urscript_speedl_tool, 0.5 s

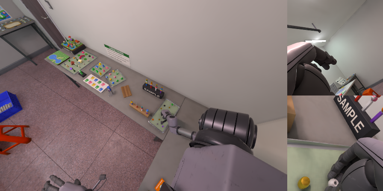R 198 964 307, 0 100 0, -20 0 98, 13, tips 15 32 125, 21 59 126, 5 61 126, -11 40 66, -27 38 60. L -378 599 -125, -77 61 19, 58 79 -19, 96, tips 15 12 123, 26 -105 124, 5 -106 125, -16 -106 122, -40 -102 103. Base. Camera 983, 0 87 50, 100 0 0

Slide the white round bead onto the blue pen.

speedl(in_tool([0.000, 0.000, 0.000, 0.00, 0.00, 0.00]), a=5) # right
rq_move(255) # right
set_thumb([0.001, 0.015, -0.006]) # right
set_index([0.001, -0.004, -0.003]) # right
set_middle([0.000, -0.003, -0.003]) # right
set_ring([0.000, 0.000, -0.006]) # right
set_little([0.000, 0.000, -0.006]) # right
speedl(in_tool([0.000, 0.000, 0.000, 0.00, 0.00, 0.00]), a=5) # left
rq_move(0) # left
set_thumb([0.000, 0.000, 0.000]) # left
set_index([0.000, 0.000, 0.000]) # left
set_middle([0.000, 0.000, 0.000]) # left
set_ring([0.000, 0.000, 0.000]) # left
set_little([0.000, 0.000, 0.000]) # left
set_base([0.000, 0.000, 0.000])
